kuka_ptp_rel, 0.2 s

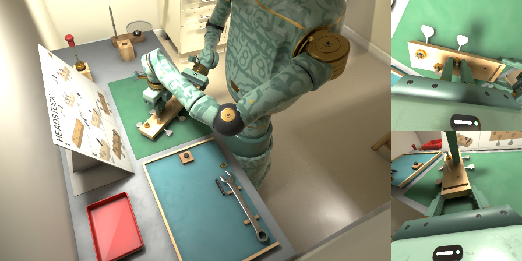R joints -5 36 -47 133 -16 -44 -124, 354 -64 25, 80 50 -34, 53 -85 0, 63. L joints 73 7 -75 84 108 -123 -123, 464 -10 52, 0 1 -100, -84 -54 0, 18. Torso joints 349. Base. Camera 642 603 751, -29 -54 -79, -90 42 5

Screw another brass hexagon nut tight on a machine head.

R: PTP_REL {A1 -0.04, A2 -0.21, A3 0.04, A4 -0.04, A5 -0.05, A6 -0.19, A7 0.06}
R: GRIP(52.9)
L: PTP_REL {A1 0.95, A2 0.25, A3 -1.22, A4 -0.14, A5 0.35, A6 1.44, A7 9.72}
L: GRIP(0.1)
